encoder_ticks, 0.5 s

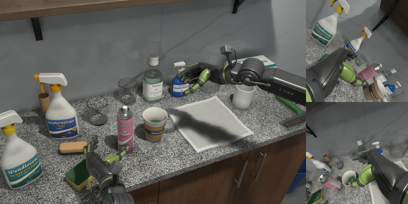R joints 92 21 -85 71 -103 36 -99, 667 50 240, 8 79 -60, 100 -9 1, 74, tips 15 2 124, 21 92 126, 4 91 125, -12 91 122, -28 93 108. L joints -1 26 6 124 0 -41 111, 533 315 143, 87 -48 -12, -49 -87 -1, 86, tips 15 4 124, 21 -97 126, 4 -97 126, -13 -98 122, -28 -98 105. Torso joints 441. Camera -87 348 775, 77 -20 -61, -22 -97 4
3100,2290,1083,2860,871,2456,918,74,15,2,124,21,92,126,4,91,125,-12,91,122,-28,93,108,2034,2340,2113,3459,2048,1583,3311,86,15,4,124,21,-97,126,4,-97,126,-13,-98,122,-28,-98,105,441

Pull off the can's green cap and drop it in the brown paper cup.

done
